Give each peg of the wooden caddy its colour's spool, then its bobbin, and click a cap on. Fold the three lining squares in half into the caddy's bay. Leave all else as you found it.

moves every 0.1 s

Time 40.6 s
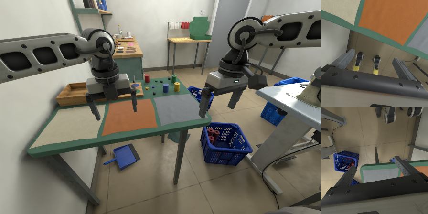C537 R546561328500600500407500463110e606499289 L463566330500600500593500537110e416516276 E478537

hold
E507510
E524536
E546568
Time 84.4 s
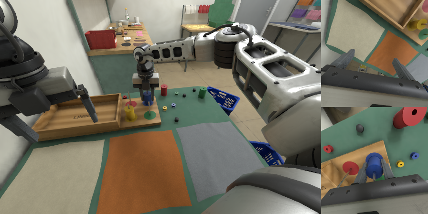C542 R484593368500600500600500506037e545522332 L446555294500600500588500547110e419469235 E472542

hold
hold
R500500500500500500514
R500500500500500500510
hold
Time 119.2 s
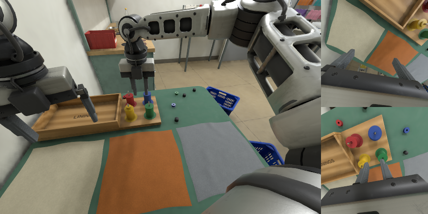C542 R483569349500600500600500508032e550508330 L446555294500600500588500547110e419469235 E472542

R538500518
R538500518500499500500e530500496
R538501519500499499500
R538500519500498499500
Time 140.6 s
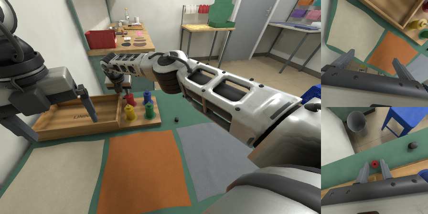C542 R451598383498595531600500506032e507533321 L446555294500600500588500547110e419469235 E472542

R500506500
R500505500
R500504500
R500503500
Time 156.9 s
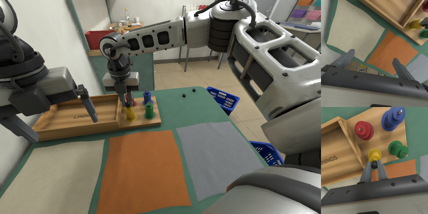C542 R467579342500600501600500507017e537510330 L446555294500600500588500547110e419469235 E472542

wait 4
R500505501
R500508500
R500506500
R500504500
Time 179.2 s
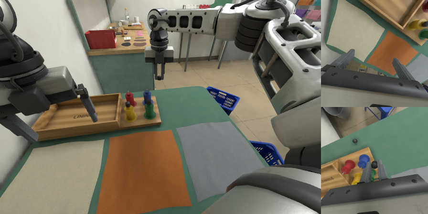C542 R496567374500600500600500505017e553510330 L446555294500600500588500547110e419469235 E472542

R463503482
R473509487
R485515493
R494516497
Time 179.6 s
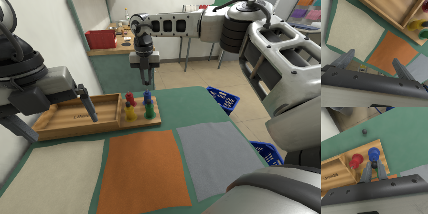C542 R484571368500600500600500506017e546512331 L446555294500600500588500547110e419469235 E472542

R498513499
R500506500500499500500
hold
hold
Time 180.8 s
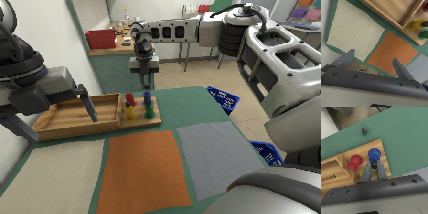C542 R484575368500600500600500506017e546513331 L446555294500600500588500547110e419469235 E472542

R500503500
R500504500
R500503500
R500503500
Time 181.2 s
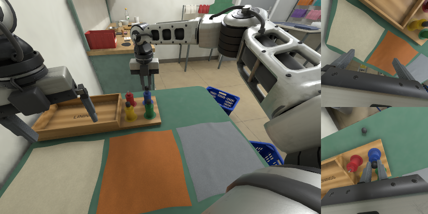C542 R484577368500600500600500506017e545514331 L446555294500600500588500547110e419469235 E472542

R500503500
R500504500
R500504500
R500504500
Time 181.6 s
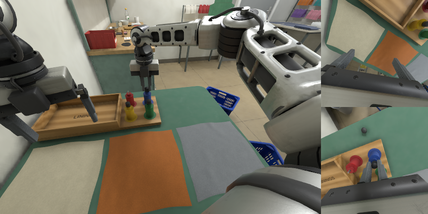C542 R484578368500600500600500506017e545515331 L446555294500600500588500547110e419469235 E472542

R500504500
R500505500
R500507500
R500508500
R500509500
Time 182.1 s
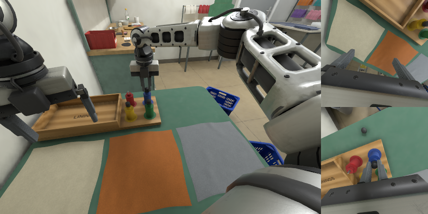C542 R484578368500600500600500506017e545515332 L446555294500600500588500547110e419469235 E472542

R500510500
R500511500
R500512500
hold
R500512500499500500500
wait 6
R500510500
R500508500
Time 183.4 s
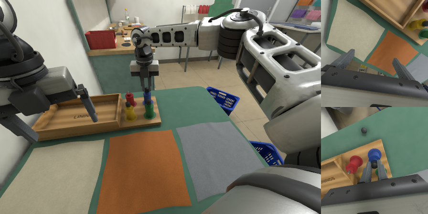C542 R484578368500600500600500506017e545515332 L446555294500600500588500547110e419469235 E472542

R500505500
R500503500
R500501500
R500500500
R500499500
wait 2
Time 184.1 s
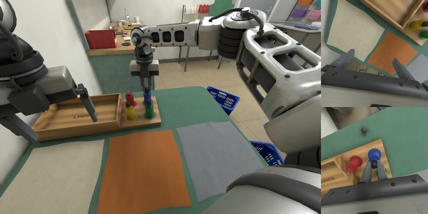C542 R484578368500600500600500506017e546515331 L446555294500600500588500547110e419469235 E472542

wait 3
R500499500500500500515
R500499500500500500513
hold
hold
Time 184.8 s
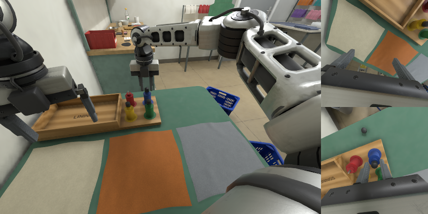C542 R484578368500600500600500506030e546515331 L446555294500600500588500547110e419469235 E472542

hold
hold
R500497500
R500492500
R500486499
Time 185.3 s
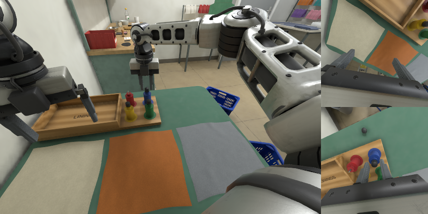C542 R484576368500600500600500506030e546514331 L446555294500600500588500547110e419469235 E472542

R500482498
R501483493
R503488487
R504494481e512490497
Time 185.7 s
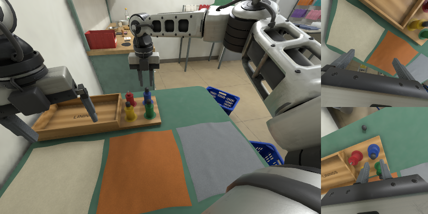C542 R484570365500600500600500506030e548511330 L446555294500600500588500547110e419469235 E472542

R504498477
R504499475
R505500474
R505501475
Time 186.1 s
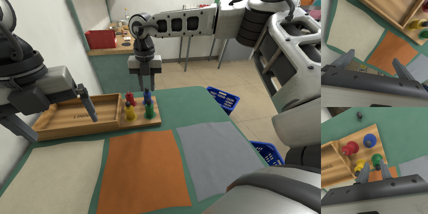C542 R487569353500600500600500506030e554508329 L446555294500600500588500547110e419469235 E472542

R504502476
R503507481
R502513488
R501517494
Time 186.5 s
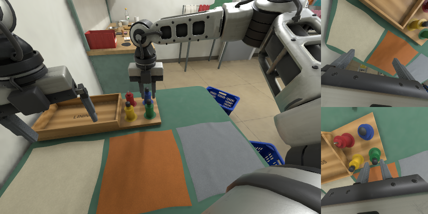C542 R488573346500600500600500506030e557508329 L446555294500600500588500547110e419469235 E472542

R500517498
R500513500
R500508500
R500504500
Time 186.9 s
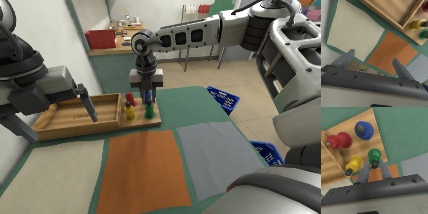C542 R488578346500600500600500506030e557510330 L446555294500600500588500547110e419469235 E472542

hold
hold
hold
R500500500500500500470
hold
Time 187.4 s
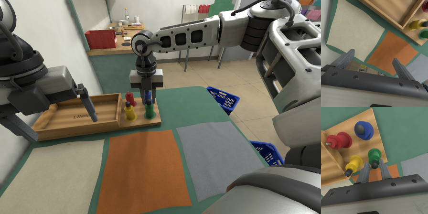C542 R488578346500600500600500506017e557510330 L446555294500600500588500547110e419469235 E472542

hold
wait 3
R500499500
R500497500
R500496500
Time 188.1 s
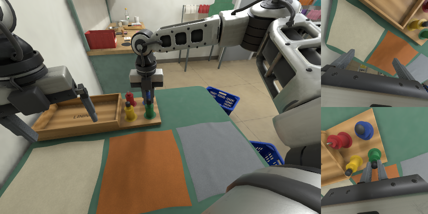C542 R488577346500600500600500506017e557510330 L446555294500600500588500547110e419469235 E472542

R500495500
R500495500
R500495500
R500497500
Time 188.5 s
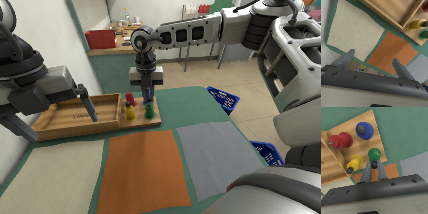C542 R488575346500600500600500506017e557509329 L446555294500600500588500547110e419469235 E472542

R500498500
hold
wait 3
R500501500
R500502500
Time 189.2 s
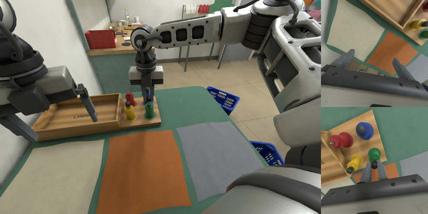C542 R488575346500600500600500506017e557509329 L446555294500600500588500547110e419469235 E472542

R500503500
R500503500
R500503500
R500504500
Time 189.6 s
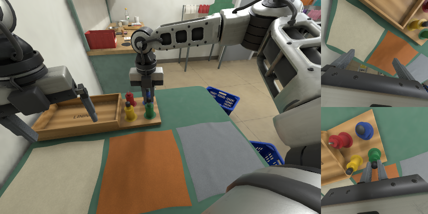C542 R488576346500600500600500506017e557510330 L446555294500600500588500547110e419469235 E472542

R500504500
R500504500
R500504500
R500504500
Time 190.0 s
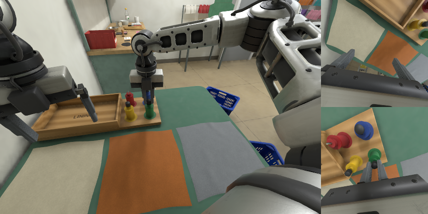C542 R488578346500600500600500506017e557511330 L446555294500600500588500547110e419469235 E472542

R500503500
R500505500
R500507500
R500508500
R500509500
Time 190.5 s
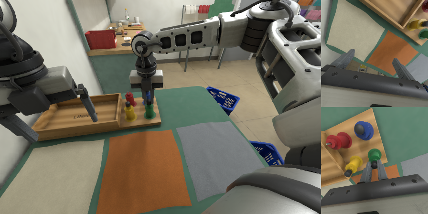C542 R488578346500600500600500506017e557511330 L446555294500600500588500547110e419469235 E472542

R500510500
R500512500
hold
R500513500
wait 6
R500512500
R500511500
R500508500
R500506500
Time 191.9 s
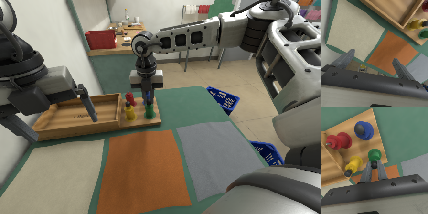C542 R488578346500600501600500506017e557511330 L446555294500600500588500547110e419469235 E472542

R500503500
R500501500
R500500500
hold
hold
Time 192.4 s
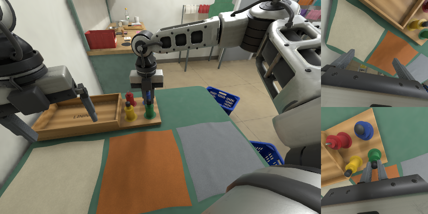C542 R488578346500600500600500506017e557511330 L446555294500600500588500547110e419469235 E472542

hold
hold
hold
hold
R500499500
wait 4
R500499500500500500515
R500499500500500500513
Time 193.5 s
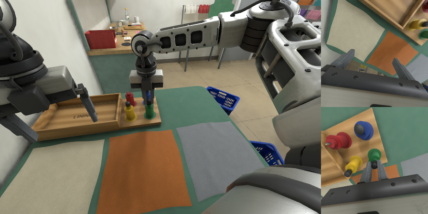C542 R488578346500600500600500506017e557511330 L446555294500600500588500547110e419469235 E472542

hold
hold
hold
hold
R500494500e499495499
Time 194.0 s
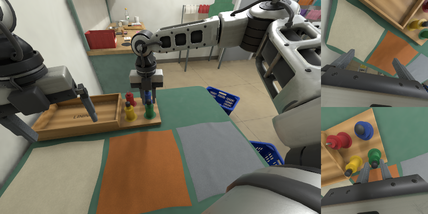C542 R488578346500600500600500506030e557511330 L446555294500600500588500547110e419469235 E472542

R500488500e500492498
R499481502e500490497
R498478507
R496483520502499500500
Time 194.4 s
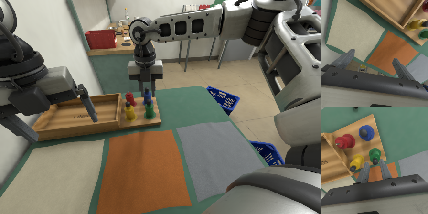C542 R487570348500600500600500506030e557507329 L446555294500600500588500547110e419469235 E472542

R493492532504497501500
R492498539504497501500
R492500541504497500500
R492500541504497500500
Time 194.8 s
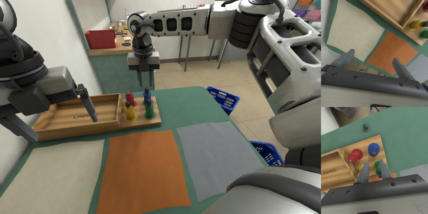C542 R484569363499600505599500510030e550509330 L446555294500600500588500547110e419469235 E472542

R491500542504498501500
R491500542505498501500
R492502540505497500500
R492510536504498500500
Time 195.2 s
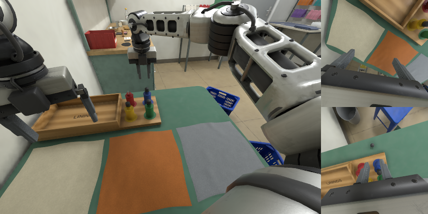C542 R480569382499599511599500514030e539513330 L446555294500600500588500547110e419469235 E472542

R493520531
R495529523
R497534516
R499533508
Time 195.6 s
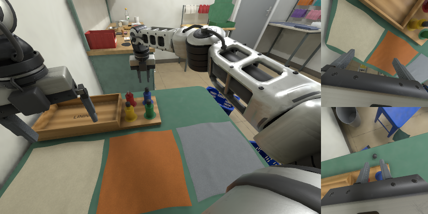C542 R478582391498599512599500514030e527522330 L446555294500600500588500547110e419469235 E472542

R499529503
R500521501
R500514500
R500506500
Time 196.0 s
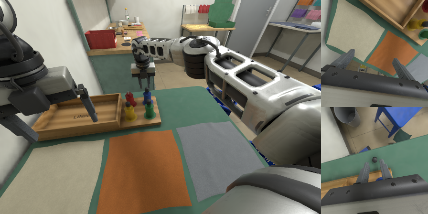C542 R478590391498599512599500514030e526527330 L446555294500600500588500547110e419469235 E472542

hold
hold
R500503500
R500507500
R500512500
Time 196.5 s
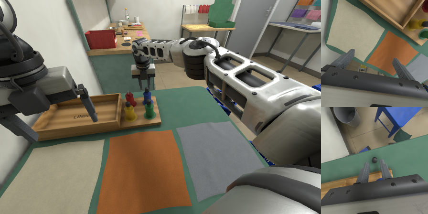C542 R478591391498599513599500514030e526528330 L446555294500600500588500547110e419469235 E472542

R499515500
R500517500
R500515500
R500511500
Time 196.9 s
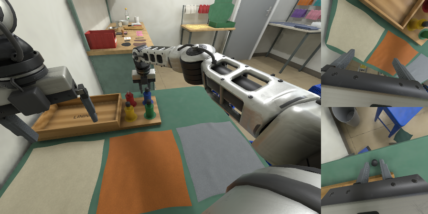C542 R478598391498599513599500514030e525532329 L446555294500600500588500547110e419469235 E472542

R500507500
R500503500
R500501500
hold
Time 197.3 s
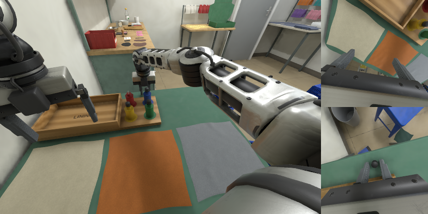C542 R478600391498599513599500514030e524533329 L446555294500600500588500547110e419469235 E472542

hold
R500500500500499500470
hold
hold
hold
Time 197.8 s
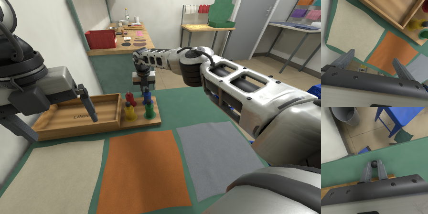C542 R478600391498599513599500515017e524533329 L446555294500600500588500547110e419469235 E472542

hold
hold
R500494500
R500486500
R501476500
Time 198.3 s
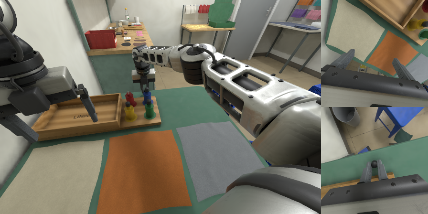C542 R478596391498599513599500515017e525532329 L446555294500600500588500547110e419469235 E472542

R500468500
R500461500
R499458499
R498459495
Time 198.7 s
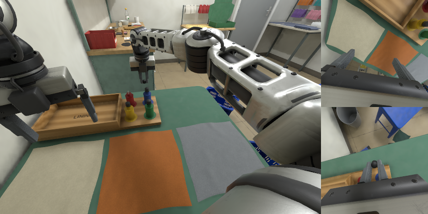C542 R478579391498599513599500515017e526523330 L446555294500600500588500547110e419469235 E472542

R494462490
R490471481500501500500
R485480473500502500500e509479498
R481490467500503500500
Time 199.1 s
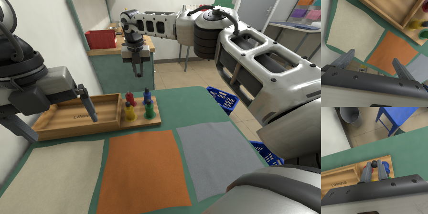C542 R473568382498599513599500513017e530514329 L446555294500600500588500547110e419469235 E472542

R479496464499504500500
R479501463499505500500
R481503465500504500500
R486509475500503500500
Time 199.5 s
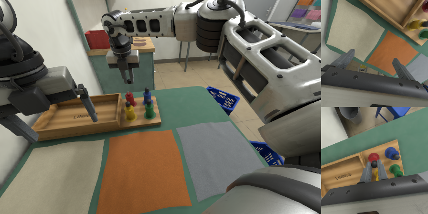C542 R465568366499599514600500507017e530510328 L446555294500600500588500547110e419469235 E472542

R492514486
R497516495
R499512499
R500507500
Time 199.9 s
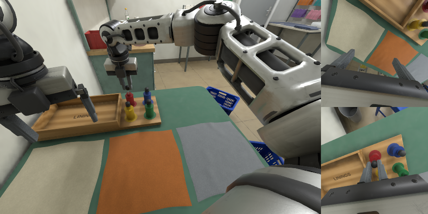C542 R463573364500599513600500506017e529512328 L446555294500600500588500547110e419469235 E472542

hold
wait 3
R500500499
R500501499
R500502499
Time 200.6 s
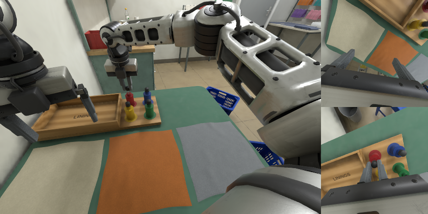C542 R463574364499599513600500506017e529512328 L446555294500600500588500547110e419469235 E472542

R500503500
R500504500
R500504500
R500504500
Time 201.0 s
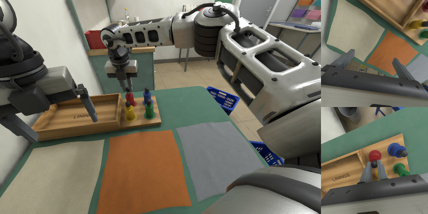C542 R463576364500599513600500506017e529513328 L446555294500600500588500547110e419469235 E472542

R500503500
R500504500
R500504500
R500504500
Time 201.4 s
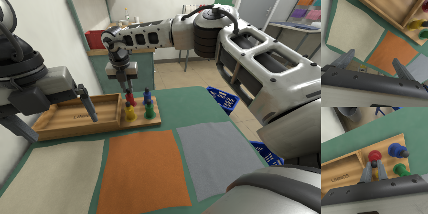C542 R463577364500599513600500506017e529513329 L446555294500600500588500547110e419469235 E472542

R500504500
R500504500
R500505500
R500507500
R500508500
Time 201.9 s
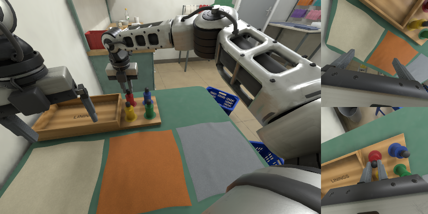C542 R463578364499599514600500506017e529514329 L446555294500600500588500547110e419469235 E472542

R500509500
R500510500
R500511500
R500512500
hold
R500513500
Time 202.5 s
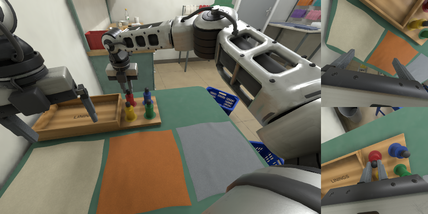C542 R463578364499599514600500506017e529514329 L446555294500600500588500547110e419469235 E472542

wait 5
R500512500
R500510500
R500508500
R500505500
R500503500
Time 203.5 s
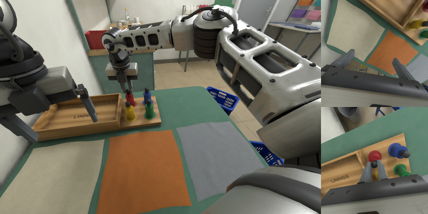C542 R463578364499599514600500506017e529514329 L446555294500600500588500547110e419469235 E472542

R500501500
R500499500
hold
hold
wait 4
